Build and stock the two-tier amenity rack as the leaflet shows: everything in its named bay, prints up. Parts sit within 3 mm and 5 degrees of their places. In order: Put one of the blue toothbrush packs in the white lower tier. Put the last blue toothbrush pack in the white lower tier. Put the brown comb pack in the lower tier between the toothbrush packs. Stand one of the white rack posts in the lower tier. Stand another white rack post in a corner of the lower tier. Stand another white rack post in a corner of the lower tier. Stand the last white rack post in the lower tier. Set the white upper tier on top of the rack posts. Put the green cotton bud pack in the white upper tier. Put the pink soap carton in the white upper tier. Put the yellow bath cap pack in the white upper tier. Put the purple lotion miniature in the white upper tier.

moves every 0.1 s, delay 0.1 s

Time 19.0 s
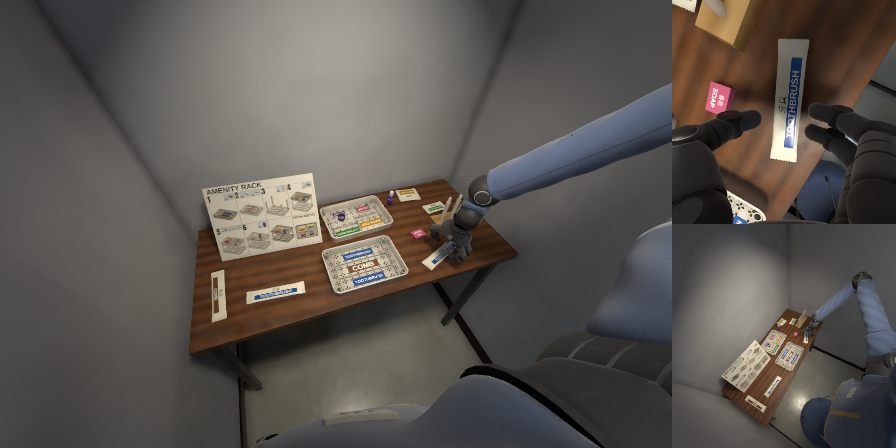C547 R609702408510596527565515425056t500460665i515539666m485539666e651527349 E485547

hold
hold
R502506502493500503500
R504513505487500505500
R503513505487500505500
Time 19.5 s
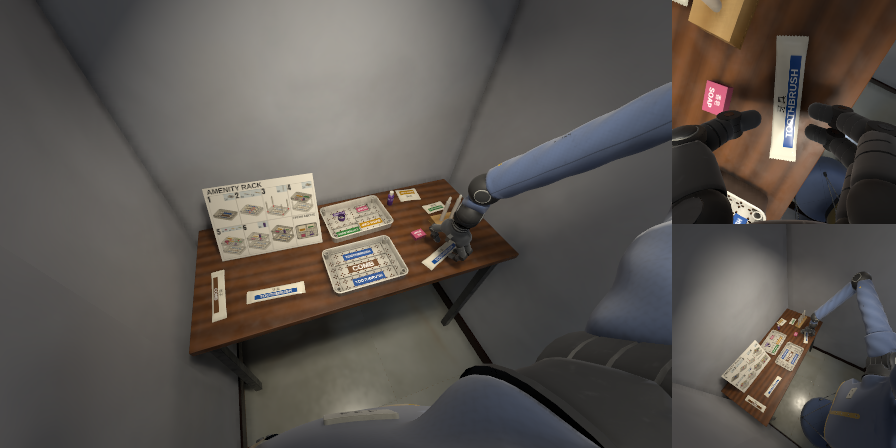C547 R610704409507597521564512424056t500460665i515539666m485539666e650527350 E485547

R502509503491500503500
R501506501494500502500e488505512
R501505500495500502500e480499517
R500505500495500502500e468491524
